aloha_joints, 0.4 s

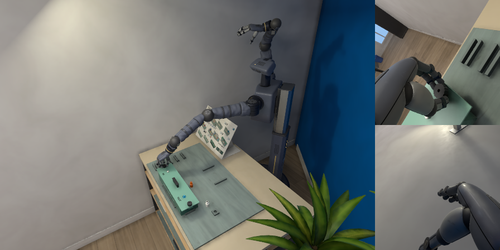R joints 163 12 -53 73 87 -104 36, 222 8 825, 68 7 -73, 59 54 60, 96, tips 15 -12 123, 21 106 124, 4 106 125, -13 107 122, -28 104 102. L joints 90 38 117 39 -87 -43 -54, 506 786 109, -7 9 -99, -81 -58 1, 21, tips 17 -28 124, 24 -65 125, 5 -63 125, -10 -43 56, -22 -42 51. Torso joints 693. Base. Camera -393 1673 1219, 50 -68 -53, -84 -54 -10
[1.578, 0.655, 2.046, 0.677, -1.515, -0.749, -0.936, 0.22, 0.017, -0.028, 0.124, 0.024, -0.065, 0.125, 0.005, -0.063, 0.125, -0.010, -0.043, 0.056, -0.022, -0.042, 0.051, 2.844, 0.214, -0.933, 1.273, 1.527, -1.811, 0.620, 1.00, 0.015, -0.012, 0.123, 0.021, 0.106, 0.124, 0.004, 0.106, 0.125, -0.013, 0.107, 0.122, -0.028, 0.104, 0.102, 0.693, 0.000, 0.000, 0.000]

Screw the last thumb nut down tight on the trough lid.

[1.589, 0.763, 2.160, 0.572, -1.462, -0.895, -1.537, 0.06, 0.008, -0.049, 0.117, 0.022, -0.056, 0.122, 0.005, -0.056, 0.121, -0.010, -0.042, 0.056, -0.022, -0.042, 0.051, 2.843, 0.215, -0.933, 1.271, 1.526, -1.811, 0.618, 1.00, 0.015, -0.012, 0.123, 0.021, 0.106, 0.124, 0.004, 0.106, 0.125, -0.013, 0.107, 0.122, -0.028, 0.104, 0.102, 0.692, 0.000, 0.000, 0.000]
